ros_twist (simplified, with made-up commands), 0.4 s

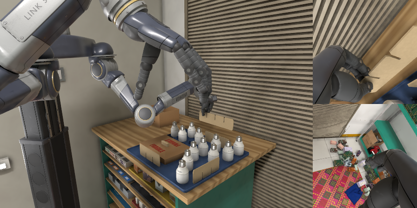R 482 -345 435, 0 0 -100, 100 0 0, 96, tips 15 -12 123, 21 106 124, 4 106 125, -13 107 122, -28 104 102. L 552 436 157, -22 26 -94, -65 -75 -6, 0, tips 15 -40 124, 23 -53 125, 6 -53 125, -10 -40 58, -21 -40 53. Base. Camera 540 -701 510, -22 94 -25, 98 21 -4

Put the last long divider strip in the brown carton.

right_twist: {linear: {x: 0.000, y: -0.001, z: 0.000}, angular: {x: 0.00, y: 0.00, z: 0.00}}
right_gripper: {position: 0.096}
right_thumb: {thumb_x: 0.000, thumb_y: 0.000, thumb_z: 0.000}
right_index: {index_x: 0.000, index_y: 0.000, index_z: 0.000}
right_middle: {middle_x: 0.000, middle_y: 0.000, middle_z: 0.000}
right_ring: {ring_x: 0.000, ring_y: 0.000, ring_z: 0.000}
right_little: {little_x: 0.000, little_y: 0.000, little_z: 0.000}
left_twist: {linear: {x: -0.149, y: 0.118, z: 0.064}, angular: {x: 0.01, y: -0.01, z: 0.04}}
left_gripper: {position: 0.000}
left_thumb: {thumb_x: 0.000, thumb_y: 0.000, thumb_z: 0.000}
left_index: {index_x: 0.000, index_y: 0.000, index_z: 0.000}
left_middle: {middle_x: 0.000, middle_y: 0.000, middle_z: 0.000}
left_ring: {ring_x: -0.001, ring_y: -0.002, ring_z: -0.002}
left_little: {little_x: -0.002, little_y: -0.004, little_z: -0.004}
cmd_vel: {linear: {x: 0.000, y: 0.000}, angular: {z: 0.000}}
